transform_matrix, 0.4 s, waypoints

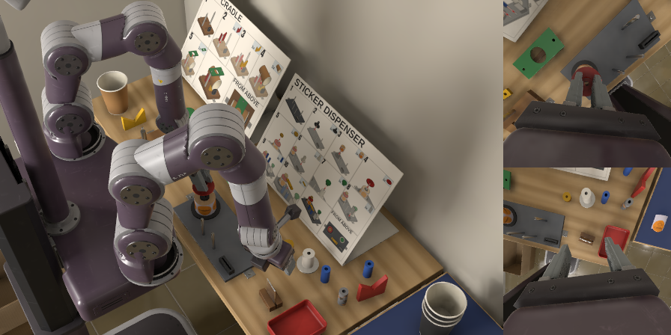R 315 -263 197, 30 15 -94, 43 -90 -1, 64. L 316 71 121, 19 -23 -96, -78 -62 -1, 20. Base. Camera -166 -949 1504, 34 55 -76, 85 -53 -1
right matrix: 0.852 0.427 0.303 0.315 0.400 -0.904 0.151 -0.263 0.338 -0.008 -0.941 0.197; gripper: 0.064
left matrix: 0.591 -0.785 0.187 0.316 -0.751 -0.620 -0.227 0.071 0.295 -0.006 -0.956 0.121; gripper: 0.020
base: 0.000 0.000 0.000

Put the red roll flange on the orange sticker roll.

right matrix: 0.852 0.427 0.303 0.315 0.399 -0.904 0.151 -0.263 0.338 -0.008 -0.941 0.197
left matrix: 0.599 -0.779 0.184 0.316 -0.744 -0.627 -0.232 0.071 0.296 0.002 -0.955 0.115; gripper: 0.000
